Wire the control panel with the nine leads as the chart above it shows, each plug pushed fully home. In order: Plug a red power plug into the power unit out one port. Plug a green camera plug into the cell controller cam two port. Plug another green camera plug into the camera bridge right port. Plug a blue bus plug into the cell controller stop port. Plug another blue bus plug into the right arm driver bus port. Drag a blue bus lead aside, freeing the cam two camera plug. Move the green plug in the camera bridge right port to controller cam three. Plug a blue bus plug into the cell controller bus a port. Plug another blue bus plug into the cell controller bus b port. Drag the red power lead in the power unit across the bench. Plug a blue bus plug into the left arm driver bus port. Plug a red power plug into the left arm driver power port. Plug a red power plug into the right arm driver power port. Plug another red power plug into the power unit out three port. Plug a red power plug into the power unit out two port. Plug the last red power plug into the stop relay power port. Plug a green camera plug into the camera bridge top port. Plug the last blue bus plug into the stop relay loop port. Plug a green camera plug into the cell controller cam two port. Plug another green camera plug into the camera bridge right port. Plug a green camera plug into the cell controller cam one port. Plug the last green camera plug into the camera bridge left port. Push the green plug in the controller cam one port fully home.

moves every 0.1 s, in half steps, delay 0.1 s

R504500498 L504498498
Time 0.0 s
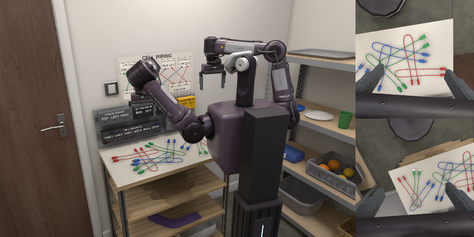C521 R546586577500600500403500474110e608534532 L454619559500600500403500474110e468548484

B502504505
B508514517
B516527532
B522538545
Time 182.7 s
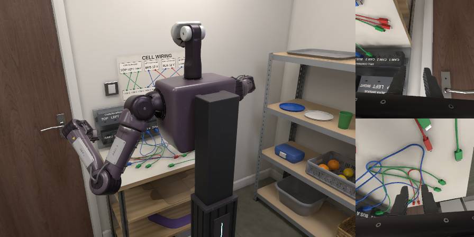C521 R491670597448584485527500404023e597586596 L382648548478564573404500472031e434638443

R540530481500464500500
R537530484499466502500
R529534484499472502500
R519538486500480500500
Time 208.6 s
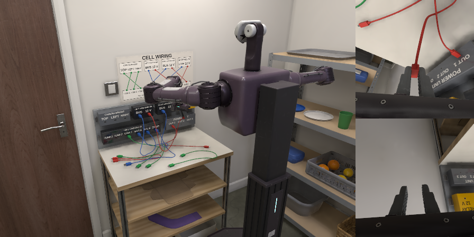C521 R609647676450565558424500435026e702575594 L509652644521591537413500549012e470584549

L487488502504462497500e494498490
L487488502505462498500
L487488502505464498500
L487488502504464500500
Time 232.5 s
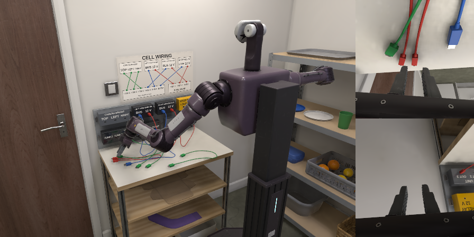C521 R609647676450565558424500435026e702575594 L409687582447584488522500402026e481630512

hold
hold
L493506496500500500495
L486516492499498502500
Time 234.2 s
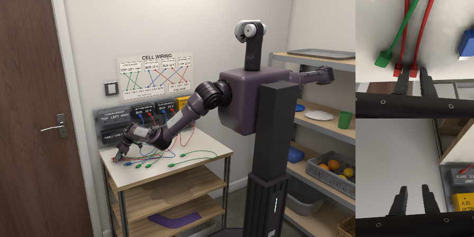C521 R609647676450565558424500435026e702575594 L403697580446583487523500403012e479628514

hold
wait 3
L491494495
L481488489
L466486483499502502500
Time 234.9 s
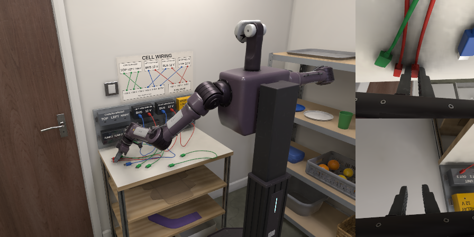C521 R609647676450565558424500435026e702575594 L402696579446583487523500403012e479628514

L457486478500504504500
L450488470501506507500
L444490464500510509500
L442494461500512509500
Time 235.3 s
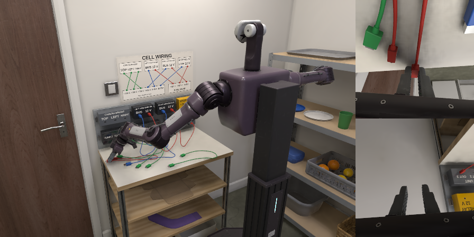C521 R609647676450565558424500434026e702575594 L392694574442581489519500402012e476624511

L441494458500512509500
L442494456499512511500e482476488
L444494457499512511500
L445492455500512512500
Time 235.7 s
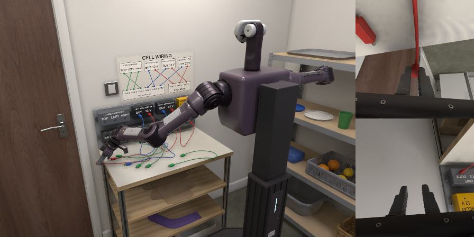C521 R608647676450565558424500435026e702575594 L379693565436576493510500401012e472619507

L446490454500512512500
L447490452499512511500
L450490454500512509500
L452488455501512510500
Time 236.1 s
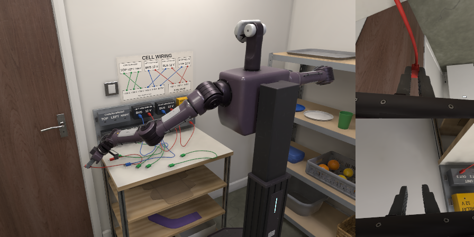C521 R608647676450565558424500434026e702575594 L367691555430571499501500400012e471616504

L457488458501510510500
L465490464500508509500
L473492474501506507500
L487494486
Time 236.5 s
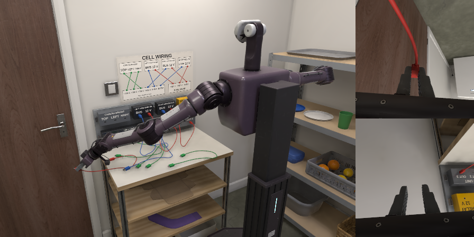C521 R608647676450565558424500435026e701575594 L357690547425566504494500400012e470615504

hold
hold
hold
hold
hold
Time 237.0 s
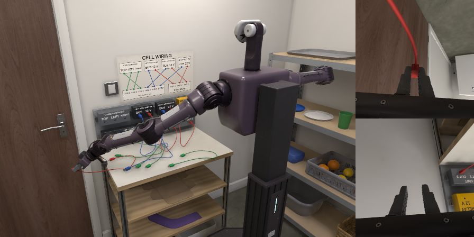C521 R608647676450565558424500434026e701575594 L356689546425565505493500400012e470615504

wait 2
L502496480500496500500
L501496462500492500500
L502496444500488500500
L499496431500484500500
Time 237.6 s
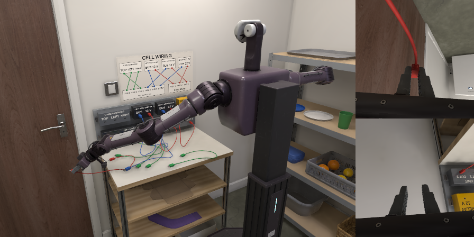C521 R608647676450565558424500435026e702575594 L356689538424566501499500400012e470614500

L500496422501482498500e497488473
L500496418499480497500
L500496418498478499500
L499496419500478500500
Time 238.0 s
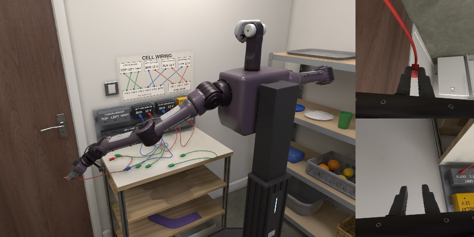C521 R608647676450565558424500434026e701575594 L356689521426566489514500401012e470612493

L500496418500480500500
L500494418501480498500
L500492427501482498500
L499484440501486498500
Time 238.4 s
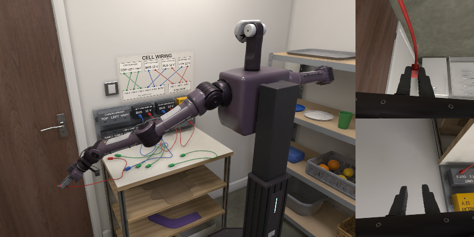C521 R608647676450565558424500434026e701575594 L355688504429567479528500404012e470611489

L499470470499492497500
L500458496500496496500
L501444523500502496500
L500434541501508494500
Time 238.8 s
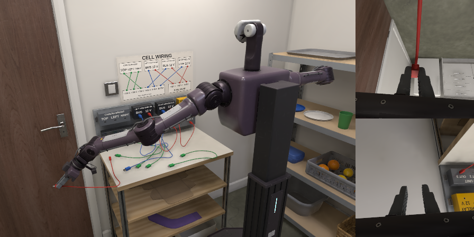C521 R608647676450565558424500434026e701575594 L355680502431569477531500405012e469606486

L500428550503510495500
L500428553503510495500e484472507
L500430553501510494500
L499428552502510492500
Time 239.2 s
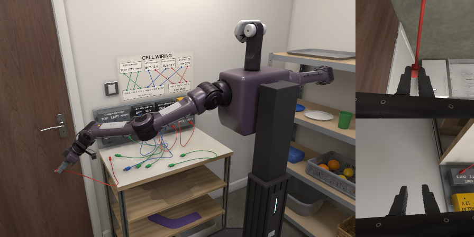C521 R608647676450565558424500435026e701575594 L354665514433572483524500403012e467600487

L500428553502512492500
L501430551501512494500
L508428548501514498500
L512424544500516500500
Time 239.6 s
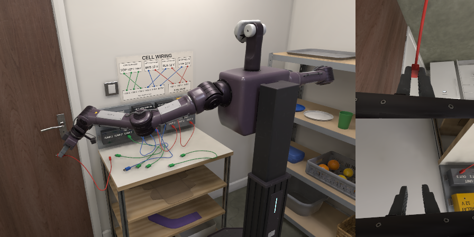C521 R608647676450565558424500435026e701575594 L354650525435575491514500401012e465597490

L519422536499520502500
L524422534501522503500
L528422532502524505500
L528420532502524505500
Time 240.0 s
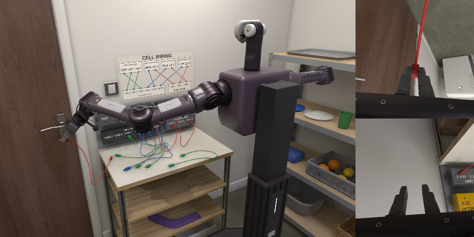C521 R608647676450565558424500435026e701575594 L358633533432573501498500400012e465591485

L530420533502524505500
L529420534502526505500
L530422533502526505500
L528422532502524505500
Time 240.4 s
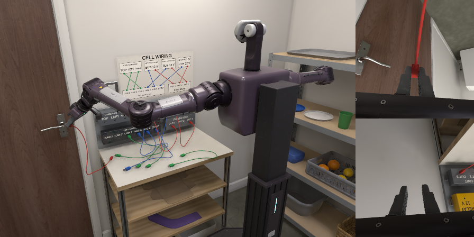C521 R608647676450565558424500434026e701575594 L363616541431570515479500402012e465584481

L527426529502524505500
L527430526502522505500
L522442522502518505500
L516456516503514504500
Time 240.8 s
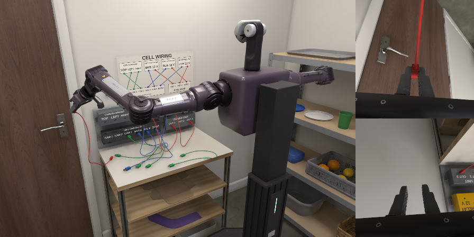C521 R608647676450565558424500435026e701575594 L368601548431567527464500407012e465581480

L510478506
L506494501
hold
hold
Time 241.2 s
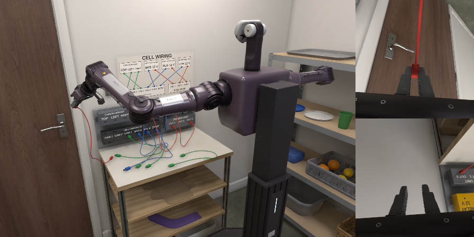C521 R608647676450565558424500435026e701575594 L369598549432567529461500408012e465581481

hold
hold
L505498496
hold
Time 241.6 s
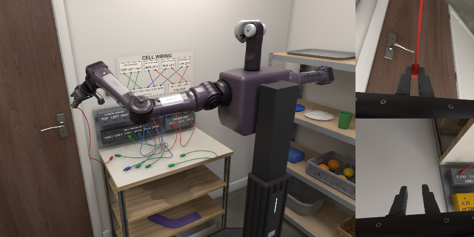C521 R608647676450565558424500434026e701575594 L369598549432567529461500408012e465581480

L505498496
hold
hold
hold
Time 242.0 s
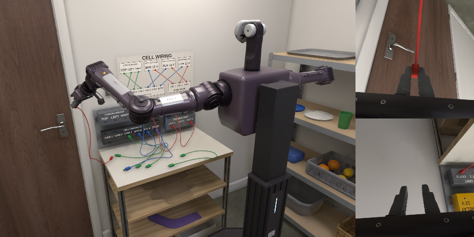C521 R608647676450565558424500435026e701575594 L369598549432567529461500408012e465581480

hold
hold
hold
L509484505501502503500
L515466515502504505500
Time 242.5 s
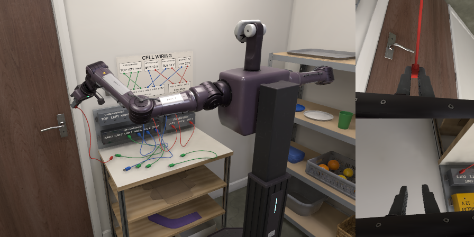C521 R608647676450565558424500435026e701575594 L370597549431566530460500408012e465581480

L519450527505506507500
L523440533506506510500
L525434537505508512500
L525428541507508513500
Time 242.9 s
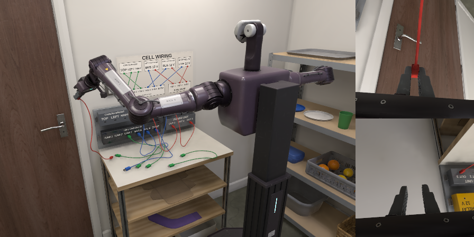C521 R608647676450565558424500435026e701575594 L374585557428560535456500410012e464583485

L525428541507508513500
L525428541508508511500
L525428541508508511500
L525428541507508513500
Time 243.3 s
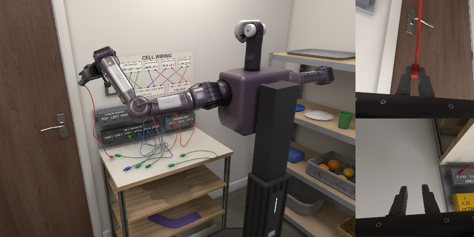C521 R608647676450565558424500435026e701575594 L378569566426552543450500413012e461584493

L525426541507508513500
L525426541508508511500
L525428541508508511500
L526430540508508511500
